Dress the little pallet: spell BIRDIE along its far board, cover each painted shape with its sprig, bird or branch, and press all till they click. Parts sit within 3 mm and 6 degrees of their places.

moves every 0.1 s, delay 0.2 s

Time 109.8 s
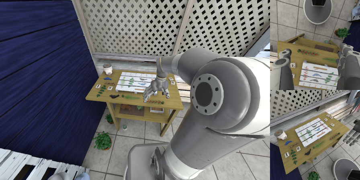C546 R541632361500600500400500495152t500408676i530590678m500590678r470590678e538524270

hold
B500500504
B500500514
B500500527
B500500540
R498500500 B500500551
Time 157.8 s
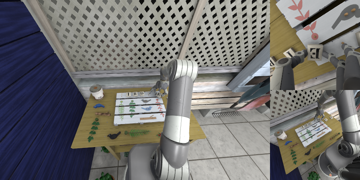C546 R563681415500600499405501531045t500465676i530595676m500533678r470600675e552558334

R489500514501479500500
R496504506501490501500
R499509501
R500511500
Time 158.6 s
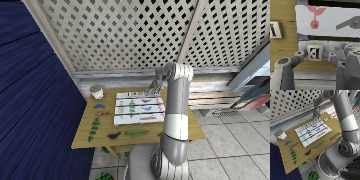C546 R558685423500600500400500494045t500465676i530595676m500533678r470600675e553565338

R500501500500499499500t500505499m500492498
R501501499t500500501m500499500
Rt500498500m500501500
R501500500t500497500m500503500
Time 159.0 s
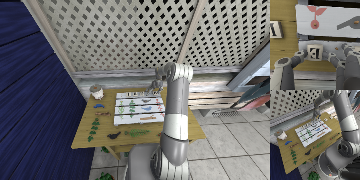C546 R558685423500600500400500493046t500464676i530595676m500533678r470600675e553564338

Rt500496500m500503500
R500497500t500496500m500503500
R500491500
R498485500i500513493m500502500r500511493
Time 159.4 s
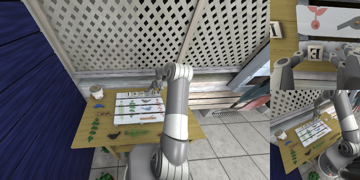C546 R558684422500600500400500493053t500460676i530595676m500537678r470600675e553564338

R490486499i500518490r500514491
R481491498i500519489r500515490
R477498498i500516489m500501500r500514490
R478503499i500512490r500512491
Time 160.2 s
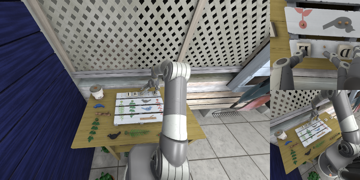C545 R548682422501600500400501493056t500459676i530623658m500539678r470621660e548562337

R500517500
Rt500498501
R499516499r500503497
Rt500497502r500503497
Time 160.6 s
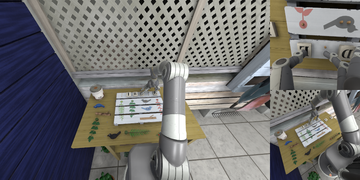C545 R548682423504600501400504494055t500461674i530625657m500539678r470620661e547562339

R499513499
R500500500t500497503r500503497
R502487500499501505500t500492503m500505500r500503497
R510483498500506504500t500490502m500506500r500503497
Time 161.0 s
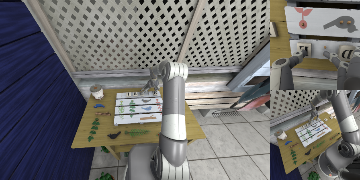C546 R548681422503600500400503494057t500458676i530625657m500539678r470617663e547562337

R517485495500513502500t500495500r500504497
R530494492500525501500t500498499
R540499491500536501500
R548500488500541501500t500501499r500505496
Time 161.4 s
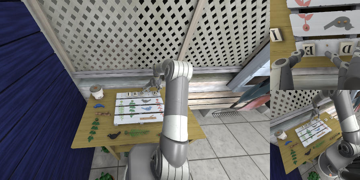C546 R555676420501600500401501516069t500452677i530625657m500544678r470618663e550558334

R550500486500543500500r500505496
R549500487500543500500r500504496
R549502488500543500500
R548509488500542500500r500503497
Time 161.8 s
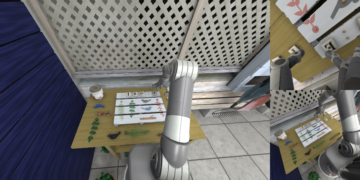C546 R577676414500600500432500573068t500453676i530625657m500544678r470623659e554557332

R545516488500538500500r500503497
R533521491500528500500e506513509
R520521495500518499500e502512509
R508513498500508499500
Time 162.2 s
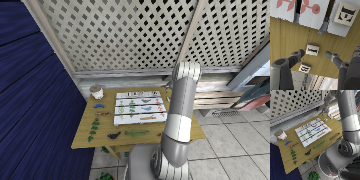C546 R596683409499600500482500598068t500453676i530625657m500544678r470621660e558561334

Rr500503497
hold
hold
R499508500r500503497
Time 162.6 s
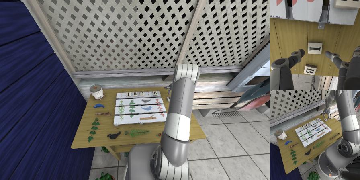C546 R598686409500600500490500599068t500453676i530625657m500544678r470620661e559563336

R500516500
R500519500r500503497
R500517500t500504500m500496500r500506495
R500513500t500511500m500489500
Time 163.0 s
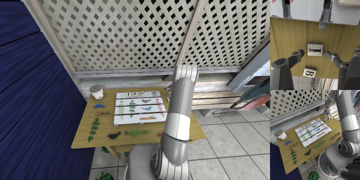C546 R598692409500600500490500599068t500453676i530625657m500544678r470618663e560566337

R500509500t500503500m500495500
Rt500502500
Rt500502500m500498500
Rt500506499i500498501m500492499r500499501
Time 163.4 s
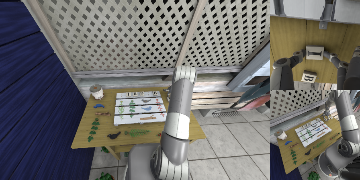C546 R598696409500600500489500599057t500458676i530625657m500538678r470624658e561568339

Rt500510498i500494505m500486497r500494505
Rt500511498i500492506m500485497r500490508
R500497500t500511498i500492506m500485497
R500491500i500492506m500485497r500492506
R500486500i500492505r500492505
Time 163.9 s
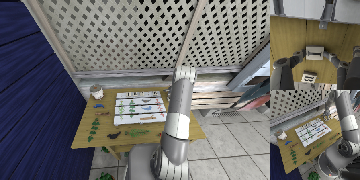C546 R598695409500600500489500599053t500460676i530617663m500536678r470616664e561568339

R500482500i500492505r500492505
R500480500i500492505r500492505
R500487500i500492505r500492505
Ri500492505r500492505
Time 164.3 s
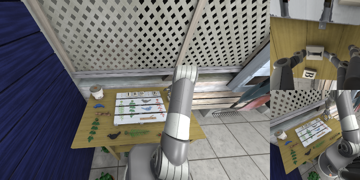C546 R598688409500600500489500599053t500460676i530608669m500536678r470607670e560564336

R500500500i500492504r500493504
Ri500492504
R498498500
R491490502
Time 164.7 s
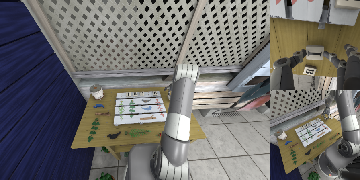C546 R598687409500600500489500599053t500460676i530599674m500536678r470600675e559563336

R481481504
R466478507
R452481510500501500500
R444489512499502500500
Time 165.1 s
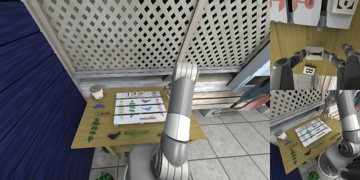C546 R589680411500600500489500599053t500460676i530595676m500536678r470598675e554559334

R441497512
R441500512500501500500
R442501512500501500500
R443502512
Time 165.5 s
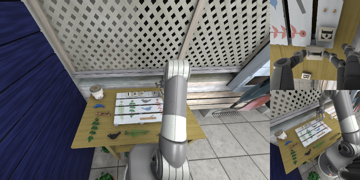C546 R564677416500600500492500600053t500460676i530595676m500536678r470598675e542557334

R447504511500501501500
R461506508
R476508505
R490510502
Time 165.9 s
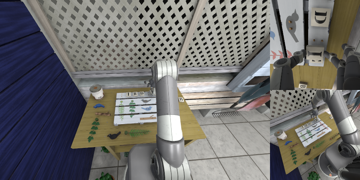C546 R541679421500600499493501600053t500460676i530595676m500536678r470598675e532560336

R498511501
R500510500
R500509500
R500505500
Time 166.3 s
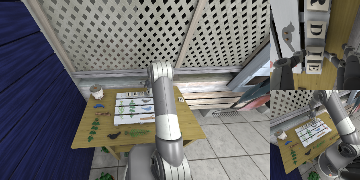C546 R539684421500600500493500600053t500460676i530595676m500536678r470598675e530562338

hold
hold
hold
R500501500500501499500t500508499m500488498r500499500
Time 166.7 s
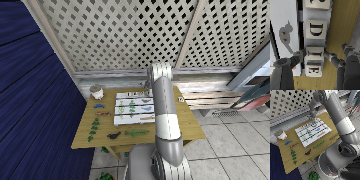C546 R539685421500600500493500600053t500460676i530595676m500536678r470598675e531563339

Rt500503499m500496499
Rt500499500m500501500r500501500
Rt500498500m500502500r500501500
R500499500t500497500m500503500
